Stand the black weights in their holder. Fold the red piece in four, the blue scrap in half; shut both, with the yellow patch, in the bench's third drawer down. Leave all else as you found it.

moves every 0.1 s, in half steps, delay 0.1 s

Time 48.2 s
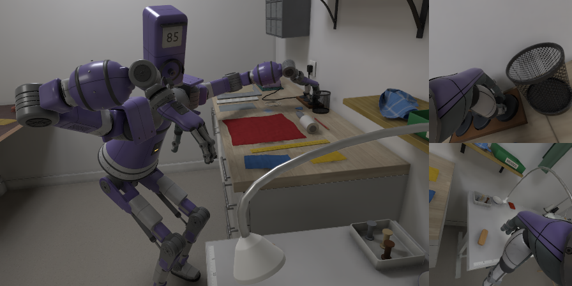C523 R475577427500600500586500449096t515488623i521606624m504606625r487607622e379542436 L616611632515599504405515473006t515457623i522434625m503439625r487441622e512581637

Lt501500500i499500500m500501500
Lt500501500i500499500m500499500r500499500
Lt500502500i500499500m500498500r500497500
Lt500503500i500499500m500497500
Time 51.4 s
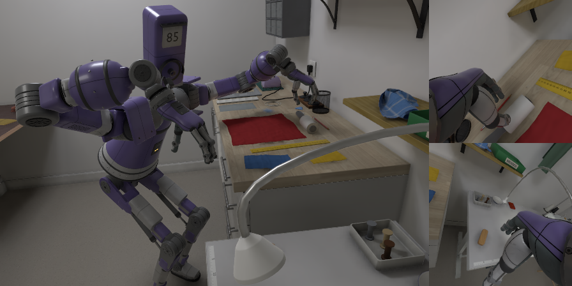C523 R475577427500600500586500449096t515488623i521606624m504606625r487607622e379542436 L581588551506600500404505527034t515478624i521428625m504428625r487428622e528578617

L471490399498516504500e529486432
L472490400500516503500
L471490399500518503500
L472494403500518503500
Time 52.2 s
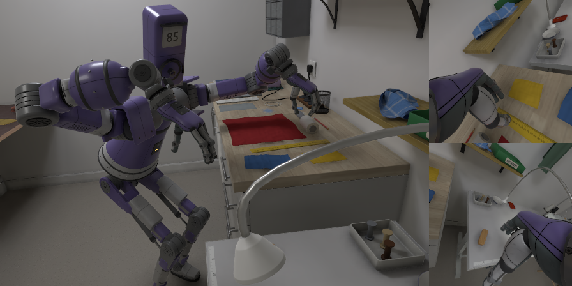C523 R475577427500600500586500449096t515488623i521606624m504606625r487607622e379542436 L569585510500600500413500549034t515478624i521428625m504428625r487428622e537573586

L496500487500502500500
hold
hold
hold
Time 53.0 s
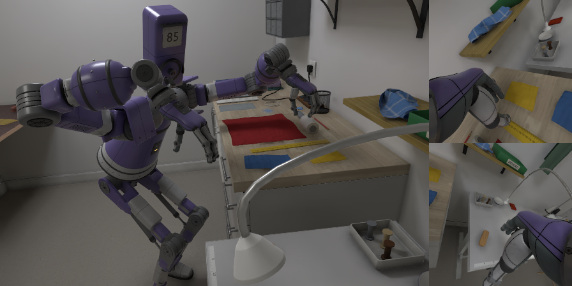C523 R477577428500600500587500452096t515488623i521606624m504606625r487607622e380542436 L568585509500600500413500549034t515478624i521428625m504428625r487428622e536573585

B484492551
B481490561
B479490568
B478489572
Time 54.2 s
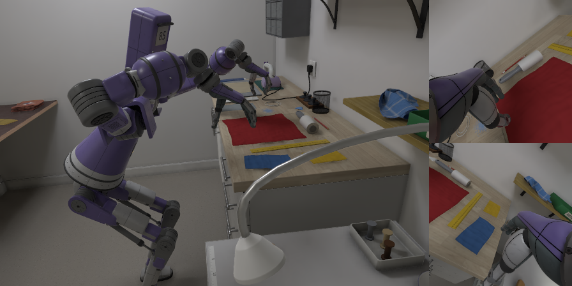C523 R504577474500600500600500503096t515488623i521606624m504606625r487607622e417542431 L540584590500600500400500497034t515478624i521428625m504428625r487428622e474573639

hold
hold
hold
hold
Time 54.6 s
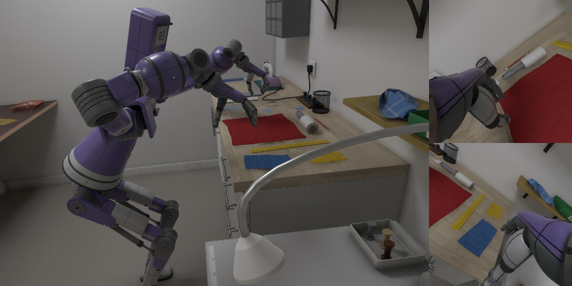C523 R504577476500600500600500505096t515488623i521606624m504606625r487607622e419542431 L539584592500600500400500495034t515478624i521428625m504428625r487428622e470573641

hold
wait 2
R500500494501502499500
R502502484504506499500
R504504472510510499500
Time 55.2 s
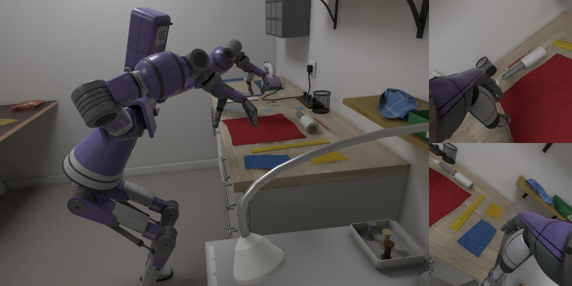C523 R504577475501600501600499504096t515488623i521606624m504606625r487607622e419542431 L539584593500600500400500495034t515478624i521428625m504428625r487428622e470573641

R504508461513512499500
R506512453516516499500e488544478
R510520449520518498500e491552478
R513528449523518498500e496568476
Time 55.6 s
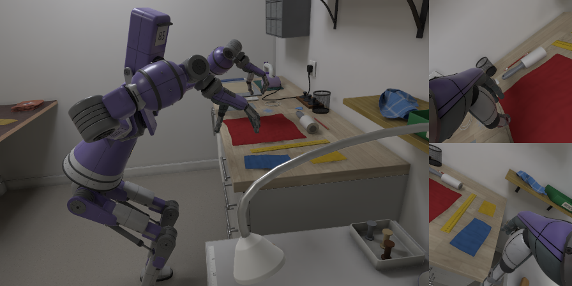C523 R506579466502599512600498493096t515488623i521606624m504606625r487607622e417550426 L539584593500600500400500495034t515478624i521428625m504428625r487428622e470573641

R517538457525518501500
R522548468525516504500
R530558485527514505500e529590487
R538562505527508508500e545598493
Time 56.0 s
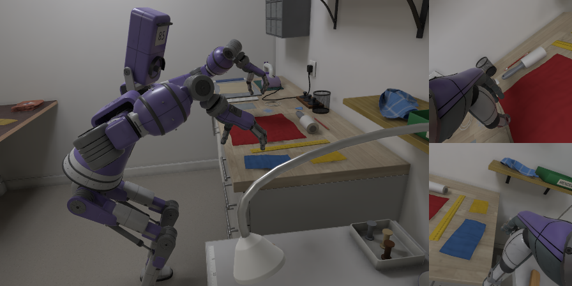C523 R510588459504595531598502481096t515488623i521606624m504606625r487607622e418567422 L539584593500600500400500495034t515478624i521428625m504428625r487428622e470573641

R547562527524504508500e562590505
R554560551521498511500e576578516
R560552581517492509500e590568528
R561540602510490507500e602550541
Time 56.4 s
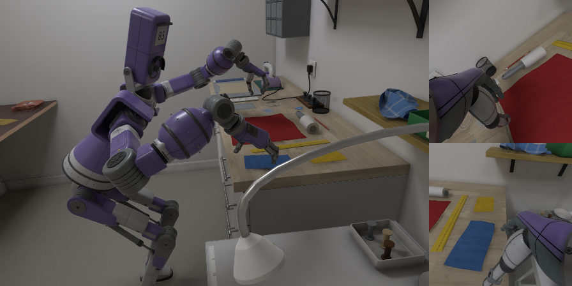C523 R520601468498588547597512481096t515488623i521606624m504606625r487607622e431586423 L539585593500600500400500495034t515478624i521428625m504428625r487428622e470573641

R559528618503486509500e606530551
R553516626497484506500e606510560
R547504634489482502500e605492568
R536494631482482498500e595476572
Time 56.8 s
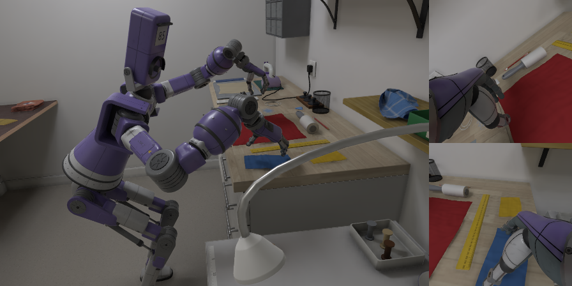C523 R533607494488587547598518492096t515488623i521606624m504606625r487607622e455593434 L539584593500600500400500495034t515478624i521428625m504428625r487428622e470573641

R529484630478482494500e588460576
R522478617475486494500e574450576
R517476605472488491500e563444575
R511474588472490488500e547440571
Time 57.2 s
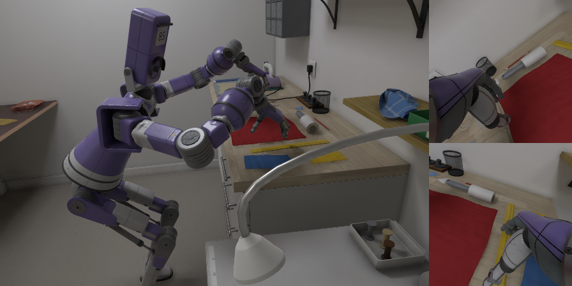C523 R539603520485595529599515502096t515488623i521606624m504606625r487607622e474585450 L539584593500600500400500495034t515478624i521428625m504428625r487428622e471573641

R508474575472492485500e536444565
R505476561475494485500e528450559
R504480545479496487500e517458544
R503480535483498488500e512460539
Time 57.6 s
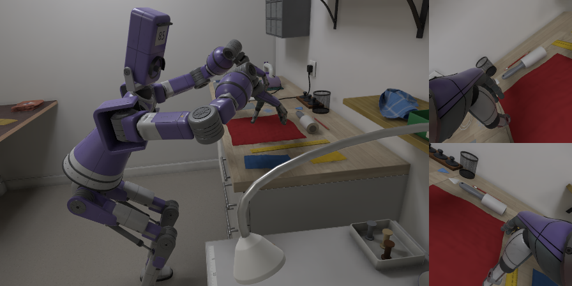C523 R541598534494599509600505505096t515488623i521606624m504606625r487607622e483573465 L539585593500600500400500495034t515478624i521428625m504428625r487428622e470573641

R502484526486498491500e506472527
R501490516492500494500e505484520
Re503496509
hold
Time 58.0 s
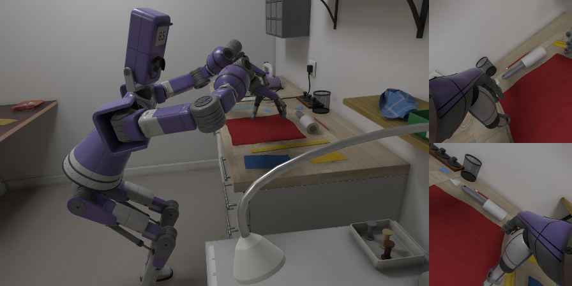C523 R541595539500600500600500505096t515488623i521606624m504606625r487607622e485567471 L539585593500600500400500495034t515478624i521428625m504428625r487428622e470573641

hold
hold
R500510500500498500500t500501500i500499500m500499500r500499500 L500512503t500502500i500499500m500499500r500499500
R500520500t500506501i500494501m500493500r500493500 L498528504t500504500i500496500m500496500r500496500
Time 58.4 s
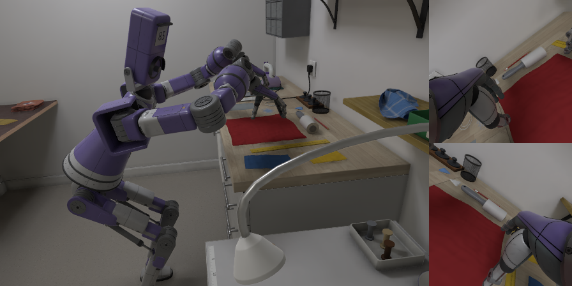C523 R541596539500600500600500505096t515488623i521606624m504606625r487607622e485567471 L539585593500600500400500495034t515478624i521428625m504428625r487428622e470573641

R500532500t500511501i500489501m500488500r500488500 L498546504
R500540500t500515501i500486501m500488500r500488500 L498560507500498500500
R500536500t500513500i500488500m500488500r500488500 L498566507
R501526499t500512500i500489500m500488500r500488500 L498564504
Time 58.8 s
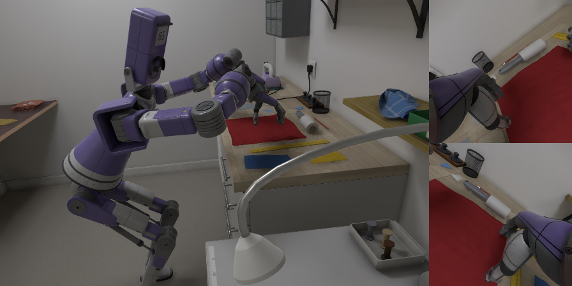C523 R541603539500600500600500506077t515501624i521592626m504594625r488594622e485571470 L538596594500600500400500494042t515481624i521425625m504425625r487424622e469578643

R500514500t500513500i500489500m500488500r500488500 L499550501
Rt500512500i500488500m500488500r500488500 L499534501
Rt500505500i500498500m500499500r500495500 L499516501
Rt501519497i500490499m500495499r500495500
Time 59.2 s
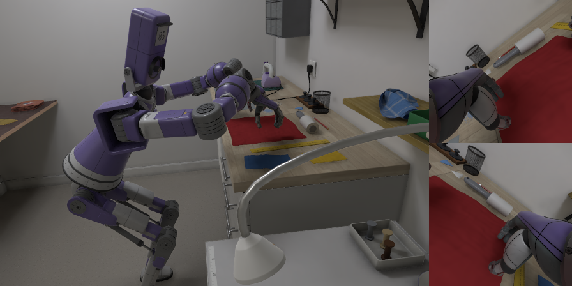C523 R541606539500600500600500506048t515516624i521578626m504579625r488579622e485573470 L538605594500600500400500494042t515482624i521424625m504424625r487424622e467584646

Rt500501500i500497500m500496500 L500500500
Rt500509499i500492499m500495499
R500502500t499493501i500501500m500498500 L500504500
R500516500500498500500i500502500e499502496 L497516500500498500500
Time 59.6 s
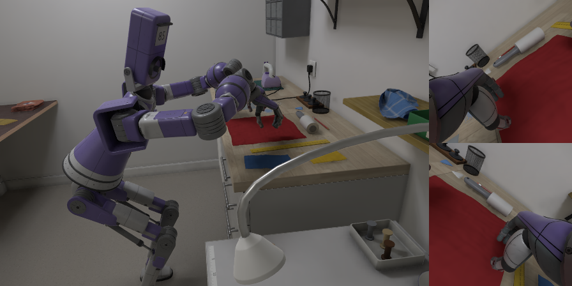C523 R541605539500600500600500506035t515524624i521572625m504576625r488576622e485572470 L538605594500600500400500494042t515482624i521424625m504424625r487424622e467585646

R500530500e499508493 L494530500e493508507
R500542500500496500500 L493542498500496500500e490512510
R500548500 L493546498
R500542500 L494542500
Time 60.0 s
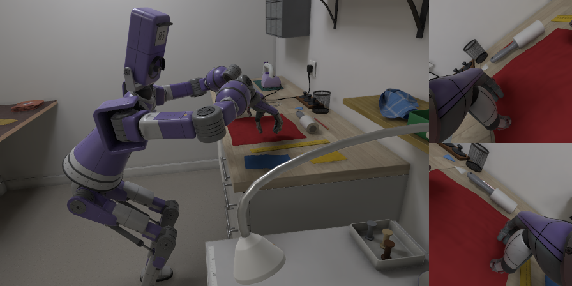C523 R541613539500600500600500508042t514518624i521575625m504576625r488576622e485574469 L537613594500600500400500492042t515482624i521424625m504424625r487424622e465587647

R499532501 L499532501
R499516501 L500516500
Rt501500500
R501508499
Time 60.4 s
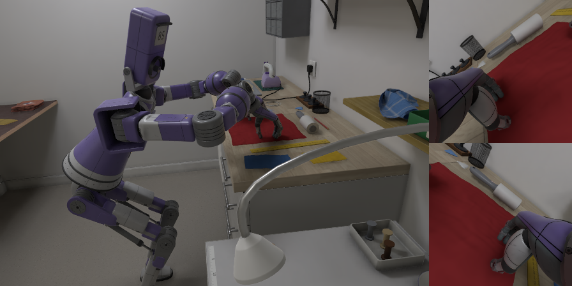C523 R541617539500600500600500509042t514519624i521576625m504576625r488576622e485578468 L536617594501600500400501492042t515481624i521425625m504425625r487424622e464590648

hold
Rt501502500i500498500m500498500r500497500 Lt500497500i500502500m500502500r500504500
Rt501504500i500496500m500496500r500495500 Lt500495500i500505500m500505500r500506500
Rr500495500
Ri500496500m500496500r500495500 Lt500495500i500505500m500505500r500506500
Rt500504500i500496500m500496500r500495500 Lt500496500i500505500m500505500r500506500
